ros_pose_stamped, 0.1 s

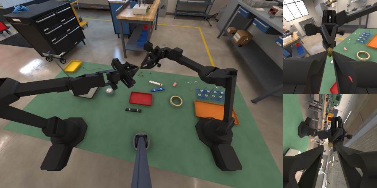R 335 -3 1176, -65 76 1, -25 -22 94, 26. L 306 26 1177, 69 -65 -32, -72 -60 -35, 11. Head 0 55. Camera -88 0 1508, 57 0 -82, 0 -100 0
right_pose: {position: {x: 0.3352, y: -0.0034, z: 1.1756}, orientation: {x: 0.353, y: -0.610, z: -0.698, w: 0.129}}
right_gripper: {position: 0.0262}
left_pose: {position: {x: 0.3063, y: 0.0259, z: 1.1772}, orientation: {x: 0.686, y: -0.435, z: 0.573, w: 0.110}}
left_gripper: {position: 0.0108}
head: {pan: 0.000, tilt: 0.960}

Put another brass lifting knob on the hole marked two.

right_pose: {position: {x: 0.3293, y: -0.0013, z: 1.1792}, orientation: {x: 0.357, y: -0.606, z: -0.699, w: 0.132}}
left_pose: {position: {x: 0.3065, y: 0.0260, z: 1.1772}, orientation: {x: 0.686, y: -0.435, z: 0.573, w: 0.110}}
left_gripper: {position: 0.0058}
